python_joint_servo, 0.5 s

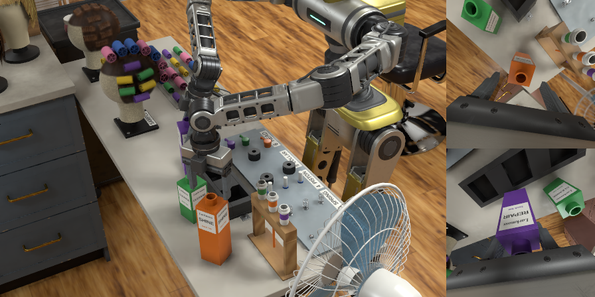R joints 105 11 -123 90 -96 61 -86, 512 -43 964, 34 -8 -94, 21 98 0, 58. L joints 96 32 -106 59 -78 82 -122, 579 259 1001, 0 -1 -100, -55 84 0, 84. Torso joints 471. Base. Camera 1038 1428 1979, -32 -76 -57, -90 44 -7
right.servo_j([1.839, 0.190, -2.141, 1.574, -1.681, 1.063, -1.496])
right.gripper.move(0.058)
left.servo_j([1.680, 0.557, -1.857, 1.021, -1.366, 1.424, -2.127])
left.gripper.move(0.084)
torso.move(0.471)
base.move(0.000, 0.000, 0.000)

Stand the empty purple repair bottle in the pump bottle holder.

right.servo_j([1.878, 0.155, -2.137, 1.773, -1.750, 1.027, -1.457])
right.gripper.move(0.055)
left.servo_j([1.683, 0.558, -1.857, 1.022, -1.366, 1.426, -2.126])
torso.move(0.469)
